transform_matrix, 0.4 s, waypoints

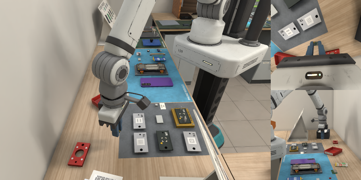R 648 146 844, 0 0 -100, 80 60 0, 15. Base. Camera 800 463 1261, -46 -66 -60, -82 58 0
matrix: -0.598 0.801 -0.002 0.648 0.801 0.598 -0.004 0.146 -0.002 -0.004 -1.000 0.844; gripper: 0.015
base: 0.000 0.000 0.000

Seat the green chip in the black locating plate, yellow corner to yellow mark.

matrix: -0.196 0.981 -0.006 0.604 0.981 0.196 -0.004 0.153 -0.002 -0.006 -1.000 0.864; gripper: 0.011
